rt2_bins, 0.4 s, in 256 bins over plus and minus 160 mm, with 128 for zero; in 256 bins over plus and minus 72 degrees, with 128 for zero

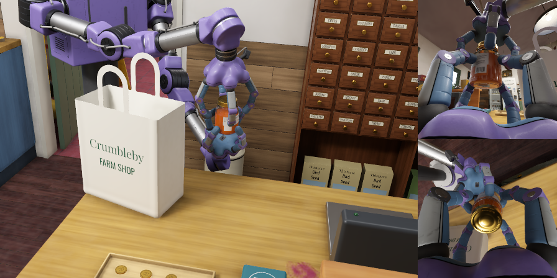R 742 5 224, -8 19 -98, 83 -54 -17, 92, tips 0 -56 179, 56 0 179, 0 56 179, -56 0 179. L 737 9 185, 45 -37 81, -89 -19 41, 71, tips 0 45 179, 47 2 178, 3 -46 178, -41 -1 177. Camera 1597 -890 732, -65 62 -44, 68 73 4

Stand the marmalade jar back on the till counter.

0 128 127 127 129 128 128 134 128 128 128 128 128 128 128 128 128 128 128 128 128 128 128 128 128 128 182 128 128 129 128 127 128 127 128 129 128 129 128
